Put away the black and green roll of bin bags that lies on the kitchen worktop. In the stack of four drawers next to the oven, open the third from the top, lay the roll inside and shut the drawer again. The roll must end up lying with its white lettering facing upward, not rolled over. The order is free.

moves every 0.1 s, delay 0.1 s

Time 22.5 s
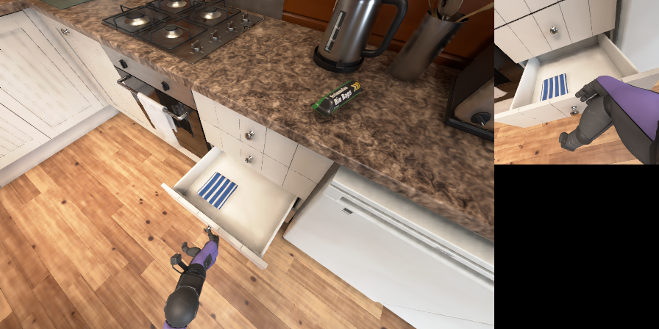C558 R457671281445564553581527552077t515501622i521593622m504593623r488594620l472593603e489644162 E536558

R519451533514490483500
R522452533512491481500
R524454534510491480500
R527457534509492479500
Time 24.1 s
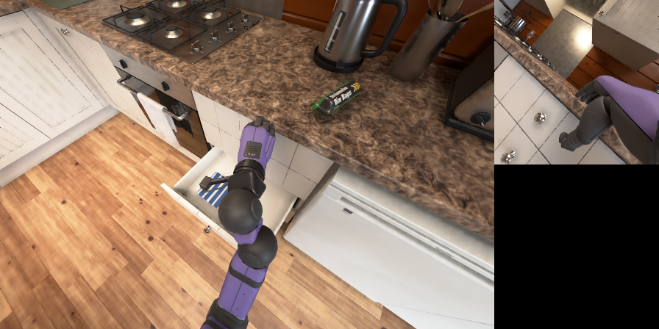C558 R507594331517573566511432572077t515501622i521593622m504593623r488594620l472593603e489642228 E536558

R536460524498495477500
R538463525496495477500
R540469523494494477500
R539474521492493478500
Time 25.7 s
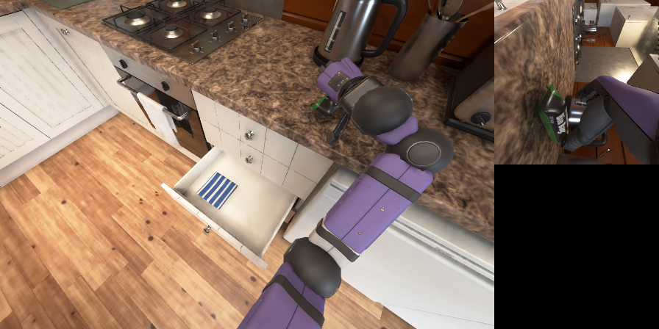C558 R561575357555558561438479575077t515501622i521593622m504593623r488594620l472593603e530595254 E536558

R504504504498499500500
R508509509496498500500t500501500i500499500r500499500l500499500
R512512513495498499500t500506500i500497501m500499500
R512516513495497499500t500501500i500501500m500501500
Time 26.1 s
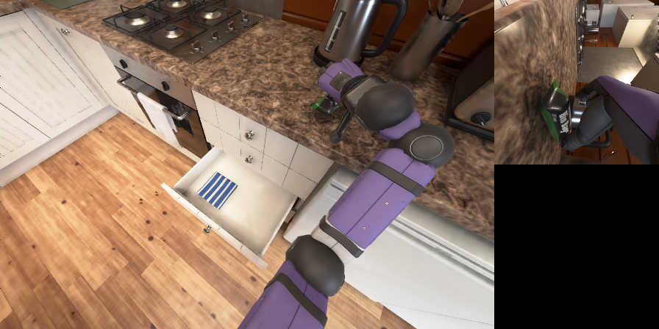C558 R563577359554560560436482575076t515502622i521592622m504593623r488593620l473593603e530593255 E536558

R510517511496498500500i501500500m500499500
R508516508t500499500i500501500
R505514505i500499500
R504512503
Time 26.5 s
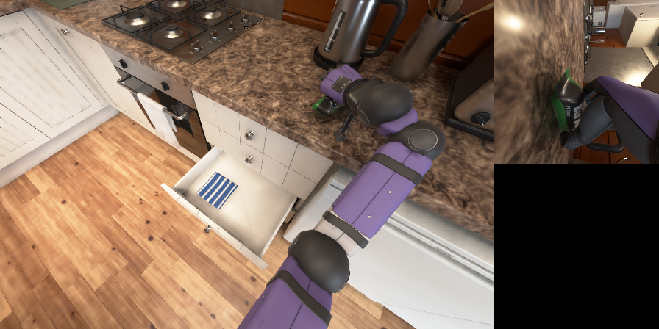C558 R567585364552563558435486574074t515503622i521592622m504592623r488593620l472592603e531590256 E536558

R502507502
R501502501
hold
Rt500503500i500490501m500496500r500497500l499503499
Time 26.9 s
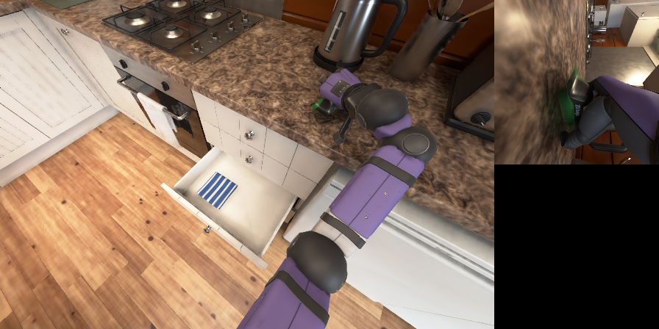C558 R568587365553562558435486574074t515503622i521591622m504592623r488593620l472592603e531591256 E536558

Rt500511500i500483501m500488500r500490500l500497501
Ri500484501r500490500
Rt500509500i500489500m500488500r500490500
Rt500502500i500492500m500487500r500489500l500497501
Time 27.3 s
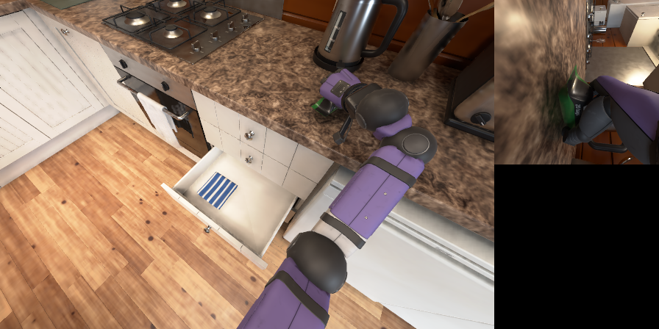C558 R568587364553562558435486574051t515512622i521576623m504582623r488584620l472590603e531591256 E536558

Rt500493500i500495500m500491500r500488500l500497501
Rt500504499i500492499m500500499r500490499l500490503
Rt501518497i500489498m500502499l500484504
R500499499t502526495i499485496m500499498l500486503
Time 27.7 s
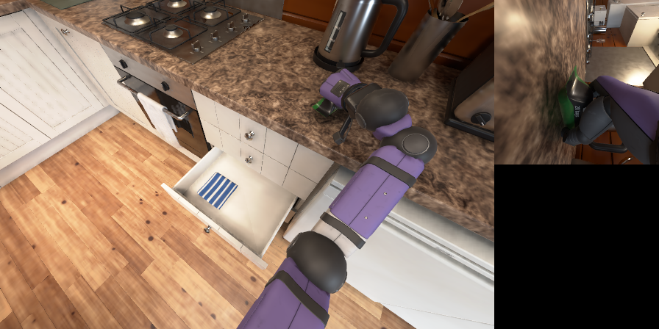C558 R568587365553562558435486574046t515511622i521569623m504574623r488571619l472583606e531591256 E536558

R499491500
R498482500t502526493i499479495m500491498r500493500l500491500
R494475498t501526493i499480496r500496499
R490473496t501527493m500493499
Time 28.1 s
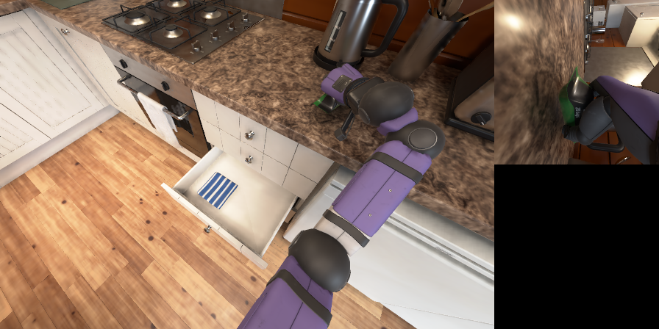C558 R566581364553562558435486574041t516513623i521567623m504572622r487568619l472567608e531587257 E536558

R487476495m501495500r500497499
R488481495m501496499r500498500
R493490497
hold
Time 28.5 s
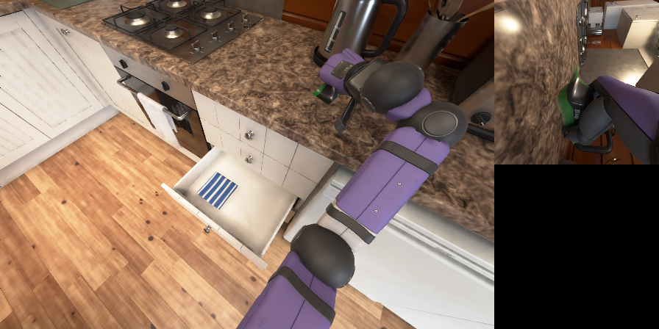C558 R562573362553562558435486574042t516513623i521567623m504571622r487567619l472566608e532585258 E536558

hold
hold
hold
R490497498
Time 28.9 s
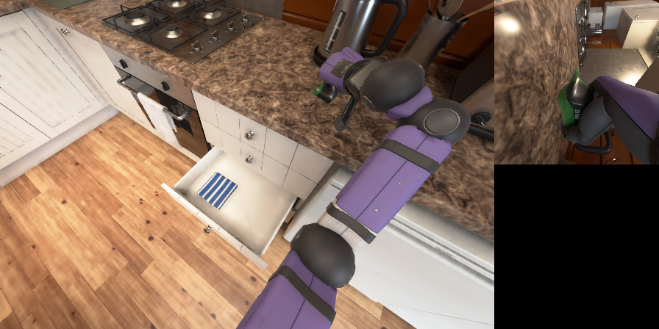C558 R562573362553562558435486574042t516513623i521567623m504571622r487567619l472566608e532584258 E536558

R477496496
R462497499499500501500t500529492m500496499r501498500
R453501504499500502500
R447502508500500502500
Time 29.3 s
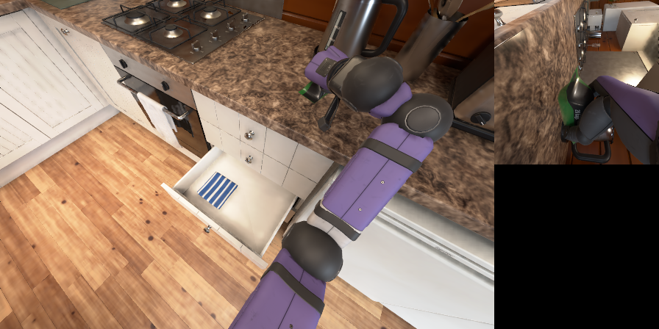C558 R550572361552563558435486575042t516513623i521567623m504571622r488567619l472566608e528587260 E536558

R444505509501500502500t500529492r500497499
R442505508
R442505506501500502500
R442503504
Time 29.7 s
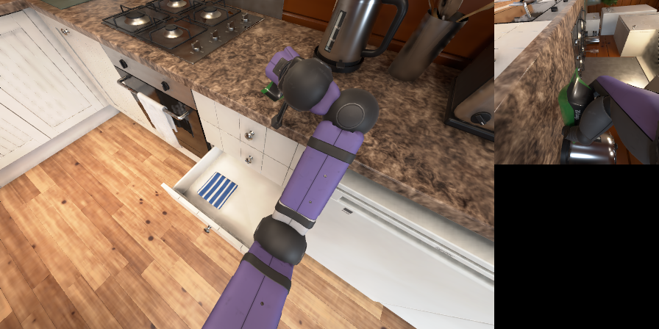C558 R526574365550564558435483574042t515513623i521567623m504571622r488567619l472566608e516594265 E536558

R442503501501499501500
R441504498502498501500
R442504495502497501500
R443504492502497500500
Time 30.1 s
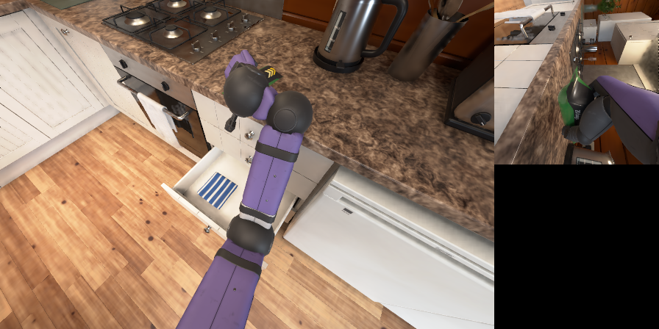C558 R501576364548563561435479573042t515513623i521567623m504571622r488567619l472566608e502601269 E536558

R444505489503497500500
R444508485503496500500
R445510482503495500500
R449514480502494500500
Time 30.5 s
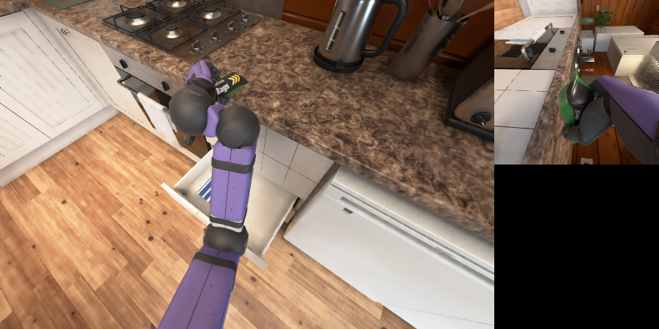C558 R477579359544560566431476568042t515513623i521567623m504571622r488567619l472566608e489608268 E536558

R453521478501493499500
R461532478499491499500
R471543479497490499500
R485550483496490499500
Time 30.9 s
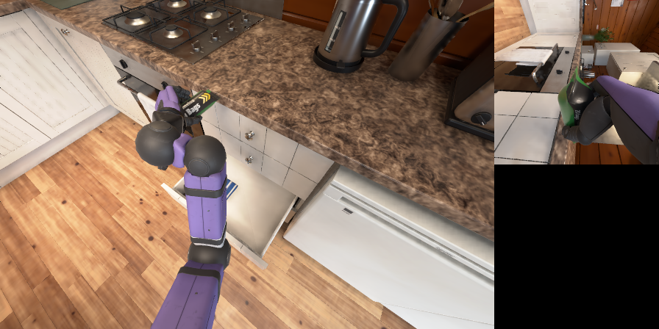C558 R458590350537560571423477560042t515513623i521567623m504571622r488567619l472566608e479619262 E536558

R496555487495490499500
R505556490495490499500
R509556492495491499500
R511556492496492500500
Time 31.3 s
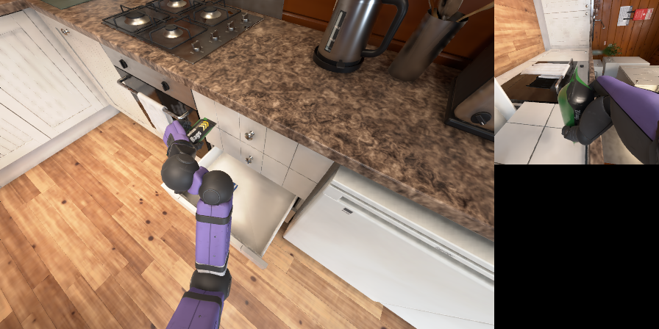C558 R456613345528564571415482549042t515513623i521567623m504571622r488567619l472566608e479633247 E536558

R512556491496492500500
R513556490496492499500
R514555490496492499500
R515554490496493500500
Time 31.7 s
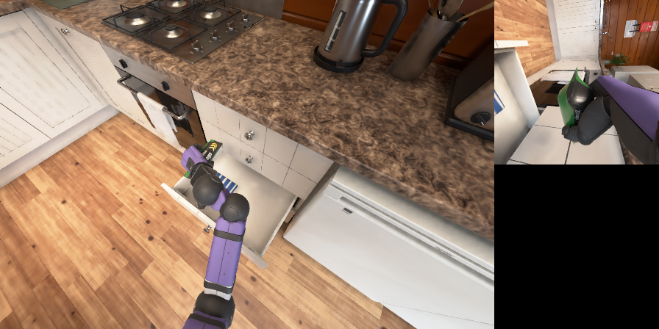C558 R461638341520568570409486540042t515513623i521567623m504571622r488567619l472566608e481641233 E536558

R517554490497493500500
R521553491497494500500
R524551492497496501500
R528549494497498501500
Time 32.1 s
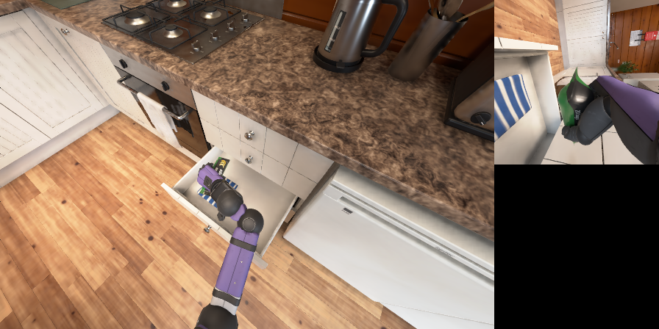C558 R470664336513572568406487531042t515513623i521567623m504571622r488567619l472566608e483644223 E536558

R531548495497499501500
R533546494497500501500
R534545494
R534543493499501501500
